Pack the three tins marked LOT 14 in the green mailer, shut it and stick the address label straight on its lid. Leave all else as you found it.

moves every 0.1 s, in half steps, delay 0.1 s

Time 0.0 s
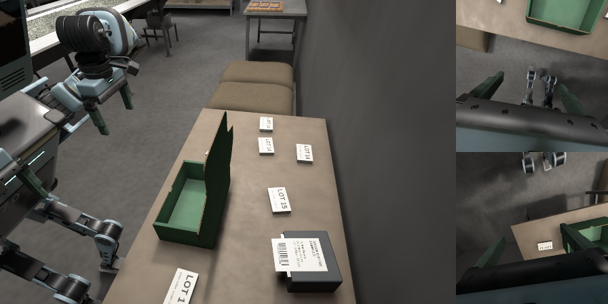C543 R405590301499600499521501598110e367561239 L420592380499600500478500402110e413564452

hold
B505501500
B516504501
B531507503
B544510504
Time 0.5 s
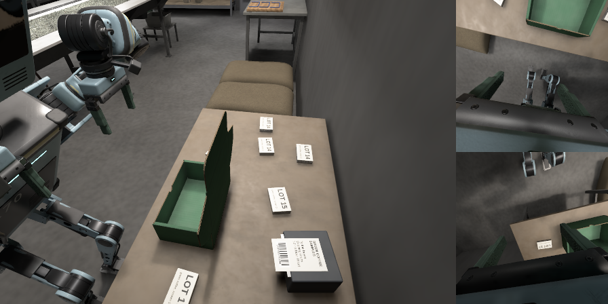C543 R409589301500600499521501598110e370561239 L424592381500600500478500402110e415564453

B553511504
B556512504
B552511504
B543510503
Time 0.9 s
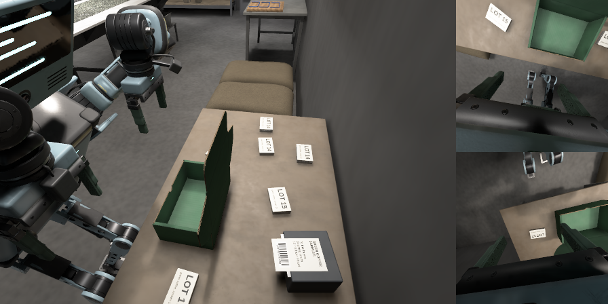C543 R434590303499600499520501598110e393561240 L448593382499600500480500402110e436564454

B530507502
B515503501
hold
hold
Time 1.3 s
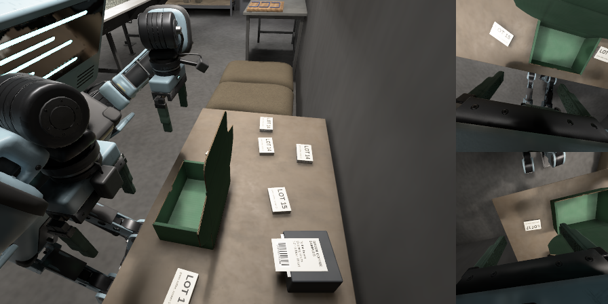C543 R446590303499600499519501598110e409561240 L460593383499600500480500402110e450564455

hold
hold
hold
hold
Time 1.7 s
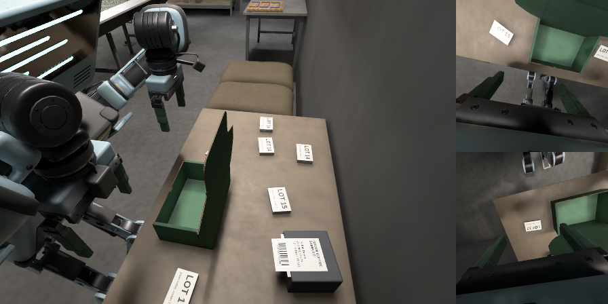C543 R445590303499600499519501598110e408561240 L458593383499600500480500402110e449564454

hold
R504524500501502502500 L518514517
R506548499504506503500 L538530537
R506544499507516505500 L555544552499498498500
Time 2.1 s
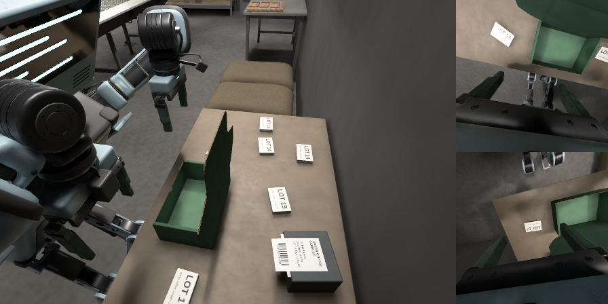C543 R445593303499600500520500598110e409562240 L461594385499600500480500402110e450565456

R504526498513526507500 L563550559
R499516498515532508500 L566552565499498498500
R498512496515532508500e483512480 L568550564499496498500e487540543
R500510496515532508500e483510480 L569550563498494496500e484536538
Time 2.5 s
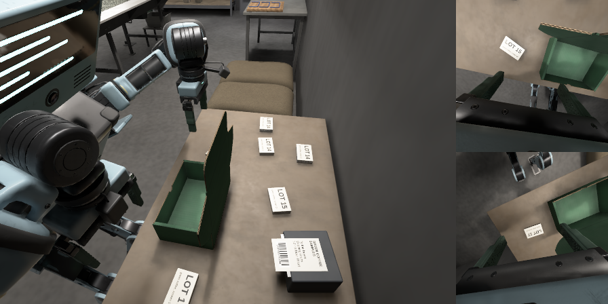C543 R446599303495599510539493592110e408567236 L474605398500600499481500402110e449575465

R501508497515530508488 L571550562497494495496e486538534
R501510497516530509500e491526478 L573548561497494495500e488534529
R501508497516532509474e493534479 L573546561497492495495e491530525
R502508495515532508500 L575542560496490493500e491526518
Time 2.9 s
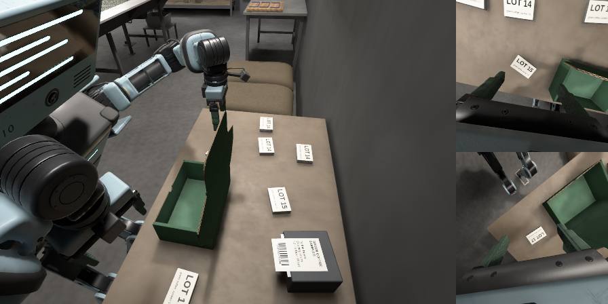C543 R446601302492597523560486579091e405571231 L490616411503600497486498401105e446583473

R502506495515530508481 L577540561495490491500e492524515
R502506495516530509500 L578534563494488489500
R502506495516530509481 L578530567494488489500
R502506495515530510500 L574528572497492490500
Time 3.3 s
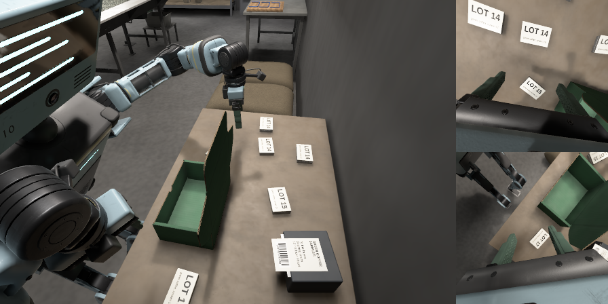C543 R446602301493593536577483561059e402576227 L506624425510599494494495400105e444589476

R502504495515532510482 L570528576500498491500
R502504495516532509500 L563528580502502492500
R503504494516530509500 L557530583505506493500e500504500
R503506494515530510500e476512485 L552534586508508494500
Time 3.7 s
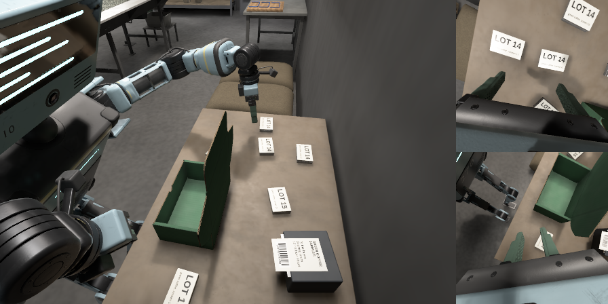C543 R447603300496588547591483539034e397580223 L521631442515599494494495400105e444593477

R505506493515530510500 L546536582506510494500
R505504493515530510500 L535538563504506495500
R504506491515530512500 L526538541503502496500
R506506490515530510500 L514522518
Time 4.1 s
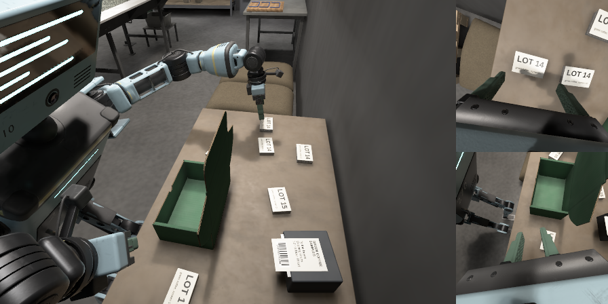C543 R448604298501582557598488516034e392583219 L529639458518598497489499401105e445594477

R508506489515532510500
R507506487515532510500 L500498500502500499500
R509508486515530510500
R510508488511524508500
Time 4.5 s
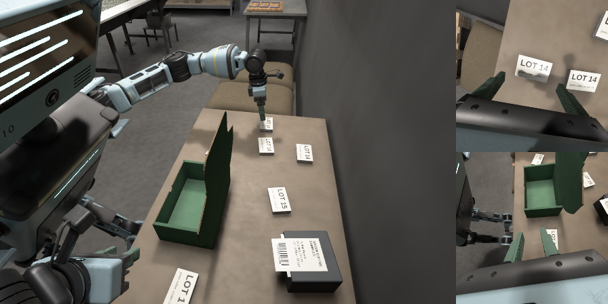C543 R449606296509576564600496491034e386587216 L531640459519598498489500401105e445595476

R508508489507518505500
R503504494504510503500
R501502497503504501500
hold
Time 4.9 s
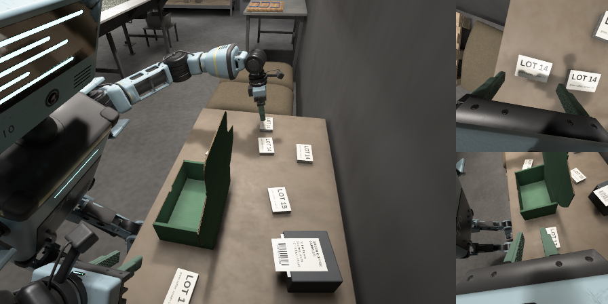C543 R450607294514573567598500480034e382589215 L531640459519598498489500401105e445595476

hold
L506520499500502500500
L514542497500504500500
R501500502 L517556498500504500500
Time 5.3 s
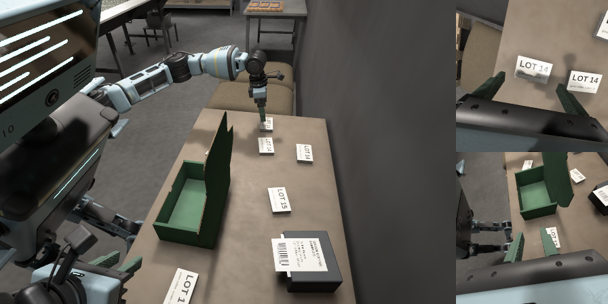C543 R450607294514573567598500480034e382590214 L531643459519598498488500401105e445596476

L517556498
L512546498500502500500
L508534498
L504526500
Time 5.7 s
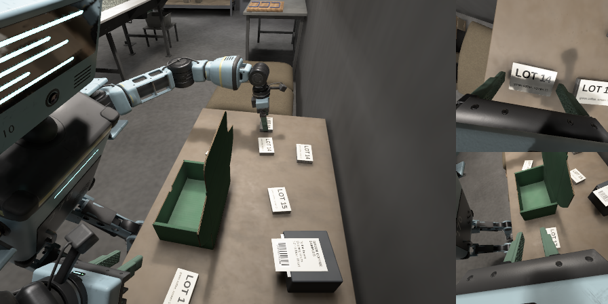C543 R450607294514573567598500480034e382589214 L534654458518598497486500401105e448600474

L504520500
hold
L500502500
L500500500500500500479
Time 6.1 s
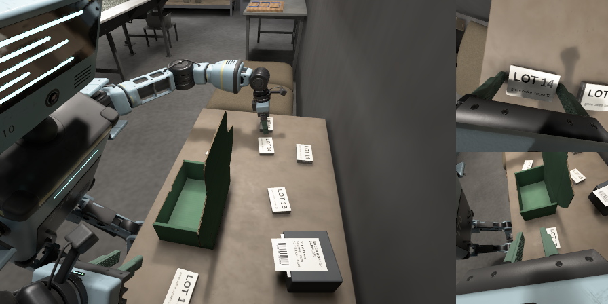C543 R451607294514573567598500480034e382589214 L535657458518598497486500401105e449602473

hold
L500500500
hold
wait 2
L488474495
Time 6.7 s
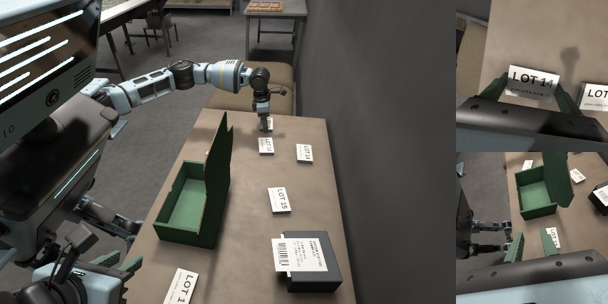C543 R450607294514573567598500480034e382589214 L535658458518598497486500401089e449602473

L475450486
L456438469
L442444449
L433452438500500500500e467482531
